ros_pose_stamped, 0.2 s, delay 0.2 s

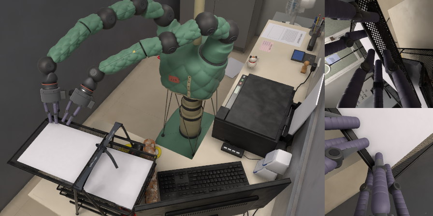R 796 -328 1010, 46 23 -86, 87 10 49, 22. L 781 -263 1021, 83 -15 -54, -55 -7 -83, 19. Camera 1233 501 1948, -57 -35 -75, -48 87 -4
right_pose: {position: {x: 0.7963, y: -0.3276, z: 1.0097}, orientation: {x: 0.624, y: 0.735, z: 0.246, w: 0.102}}
right_gripper: {position: 0.0215}
left_pose: {position: {x: 0.7806, y: -0.2630, z: 1.0208}, orientation: {x: -0.616, y: 0.624, z: -0.392, w: 0.278}}
left_gripper: {position: 0.0186}

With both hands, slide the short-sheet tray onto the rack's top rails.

right_pose: {position: {x: 0.7889, y: -0.2797, z: 1.0117}, orientation: {x: 0.620, y: 0.738, z: 0.247, w: 0.100}}
right_gripper: {position: 0.0001}
left_pose: {position: {x: 0.7735, y: -0.2134, z: 1.0179}, orientation: {x: -0.619, y: 0.623, z: -0.388, w: 0.279}}
left_gripper: {position: 0.0001}
